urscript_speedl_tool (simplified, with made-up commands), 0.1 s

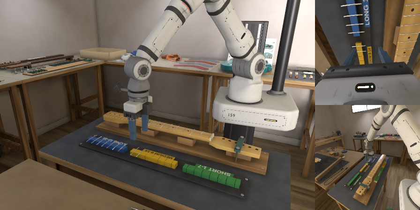R -64 375 736, -1 100 0, 47 1 88, 66. Base. Camera 456, 0 35 94, 100 0 0

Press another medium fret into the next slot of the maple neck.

speedl(in_tool([-0.067, -0.083, 0.118, 0.00, 0.00, 0.00]), a=5)
rq_move(103)
set_base([0.000, 0.000, 0.00])
